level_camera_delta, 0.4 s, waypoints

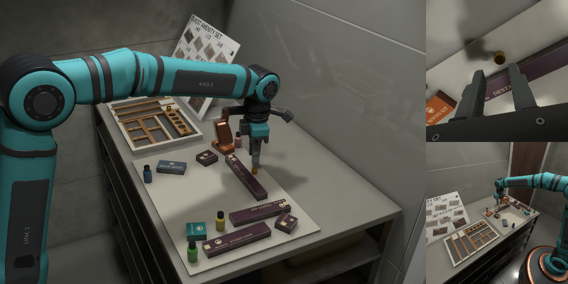R 121 674 1002, 0 100 1, 12 1 -99, 29. Camera 744, 0 53 85, 100 -1 0

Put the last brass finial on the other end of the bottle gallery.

R504545497499499500500
